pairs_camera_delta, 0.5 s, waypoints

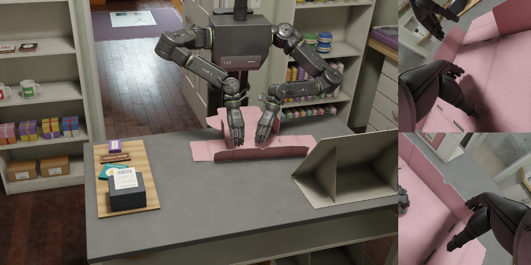R 152 11 1671, -6 75 66, 26 65 -71, 81, tips 13 -10 103, 18 89 104, 3 90 105, -10 90 103, -24 88 86. L 273 14 1798, -1 85 53, 54 -44 72, 81, tips 12 10 103, 18 -89 104, 3 -90 105, -11 -90 102, -24 -88 86. Base. Camera 975, 1 -85 -52

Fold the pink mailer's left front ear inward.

R: position x=-29 y=+42 z=-55 rotation rx=+1.9 ry=-13.4 rz=-7.2 grip=-13 thumb thumb_x=+0 thumb_y=+10 thumb_z=+1 index index_x=+0 index_y=-11 index_z=+1 middle middle_x=+0 middle_y=-11 middle_z=+0 ring ring_x=+0 ring_y=-10 ring_z=+0 little little_x=+0 little_y=-8 little_z=+4 | L: position x=-15 y=+1 z=+1 rotation rx=-0.5 ry=+21.3 rz=+13.2 thumb thumb_x=+0 thumb_y=-1 thumb_z=+1 index index_x=+0 index_y=+0 index_z=+0 middle middle_x=+0 middle_y=+0 middle_z=+0 ring ring_x=+0 ring_y=+0 ring_z=+0 little little_x=+0 little_y=+0 little_z=+1 | base forward=+0 left=+0 turn_left=+0.0
